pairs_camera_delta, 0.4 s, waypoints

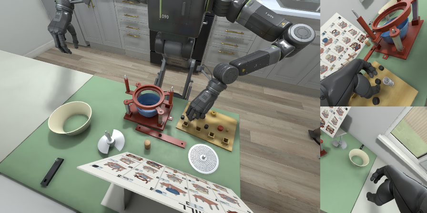R -397 -262 639, -3 65 76, -33 71 -62, 34, tips 15 22 124, 24 71 125, 7 71 125, -10 40 66, -22 39 60. L 157 38 661, -3 64 77, 76 -48 44, 28, tips 15 -25 124, 24 -68 125, 6 -68 125, -10 -40 66, -21 -39 60. Base. Camera 562, 3 -65 -76

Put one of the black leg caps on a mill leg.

R: position x=+0 y=+0 z=+0 thumb thumb_x=+0 thumb_y=+0 thumb_z=+0 index index_x=+0 index_y=+0 index_z=+0 middle middle_x=+0 middle_y=+0 middle_z=+0 ring ring_x=+0 ring_y=+0 ring_z=+0 little little_x=+0 little_y=+1 little_z=+0 | L: position x=+0 y=+10 z=+12 rotation rx=-0.1 ry=+0.0 rz=+0.0 index index_x=+1 index_y=+0 index_z=+0 middle middle_x=+0 middle_y=+0 middle_z=+0 ring ring_x=+0 ring_y=+0 ring_z=+0 little little_x=+0 little_y=+0 little_z=+0 | base forward=+0 left=+0 turn_left=+0.0
